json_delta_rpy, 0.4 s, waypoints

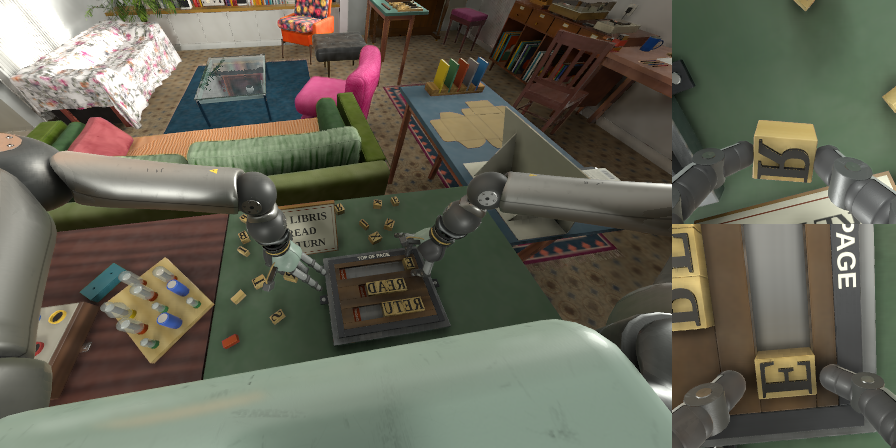R 394 -288 54, 3 21 -98, 100 -1 3, 45, tips 0 -33 144, 23 93 136, 0 30 147, -23 91 138. L 399 76 86, -2 -4 -100, 41 91 -4, 33, tips 0 26 145, 23 -91 138, 0 -25 146, -23 -92 138. Base. Head -9 54. Camera 127 -12 683, 57 -9 -81, -15 -99 0

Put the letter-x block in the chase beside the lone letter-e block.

{"right": {"position": {"x": 6.2, "y": 3.2, "z": 18.8}, "rotation": {"roll": -0.6, "pitch": -0.2, "yaw": 5.6}, "grip": 0.37, "thumb": {"thumb_x": 0.0, "thumb_y": -0.3, "thumb_z": 0.5}, "index": {"index_x": 0.0, "index_y": 6.9, "index_z": -5.2}, "middle": {"middle_x": 0.0, "middle_y": 2.0, "middle_z": 0.0}, "ring": {"ring_x": 0.0, "ring_y": 8.9, "ring_z": -6.8}}, "left": {"position": {"x": -37.5, "y": -67.3, "z": 7.7}, "rotation": {"roll": -2.2, "pitch": 1.0, "yaw": -19.9}, "grip": 0.15, "thumb": {"thumb_x": 0.0, "thumb_y": -2.4, "thumb_z": -1.2}, "index": {"index_x": 0.0, "index_y": 0.0, "index_z": -0.5}, "middle": {"middle_x": 0.0, "middle_y": 4.3, "middle_z": -1.4}, "ring": {"ring_x": 0.0, "ring_y": 1.4, "ring_z": -0.1}}, "base": {"forward": 0.0, "left": -0.1, "turn_left": 0.0}}
